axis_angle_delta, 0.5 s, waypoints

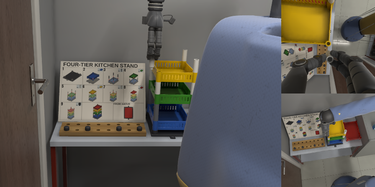R 665 -38 370, -4 3 -100, -91 40 5, 7, tips 0 -15 176, 15 15 178, -15 14 177. Camera -477 667 641, 82 -47 -31, -49 -87 5

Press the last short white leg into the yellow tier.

position: -0.8 -1.9 0.2; rotation: -0.73 0.68 0.06 0.5; gripper: 0.0; thumb: 0.0 2.8 -1.5; index: 0.0 -2.5 -1.2; middle: 0.0 -2.2 -1.0
